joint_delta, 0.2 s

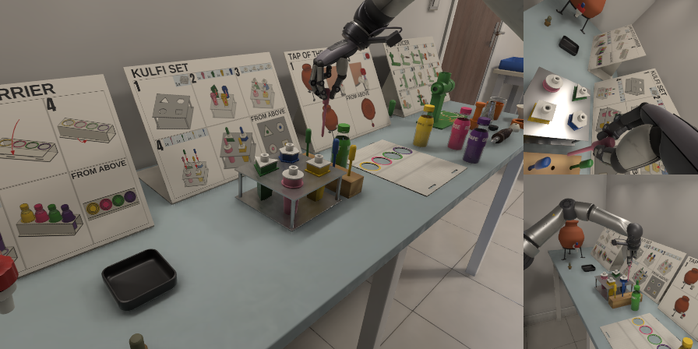R joints 134 13 -65 79 -104 79 73, 457 -468 216, 1 0 -100, 91 40 1, 6, tips 13 28 104, 20 45 105, 6 48 105, -9 35 48. Torso joints 696. Base. Camera 382 286 399, 25 -85 -46, -96 -29 2

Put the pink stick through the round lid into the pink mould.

R538378513608518487522494t501510497i498494498m499494497r500500500 B500500500
